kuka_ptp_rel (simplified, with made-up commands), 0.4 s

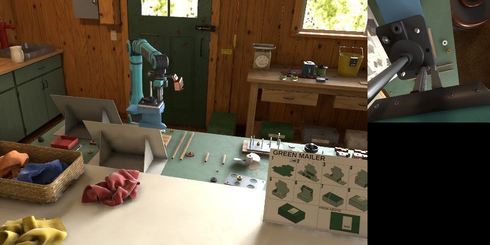R joints -35 -1 94 0 88 -52, 538 339 281, 0 -1 -100, -100 4 0, 12. Base. Camera 2325 880 967, -89 -19 -41, -22 97 2

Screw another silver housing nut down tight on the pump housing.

PTP_REL {A1 0.05, A2 0.03, A3 -0.03, A4 0.11, A5 0.10, A6 -1.09}
GRIP(27.0)
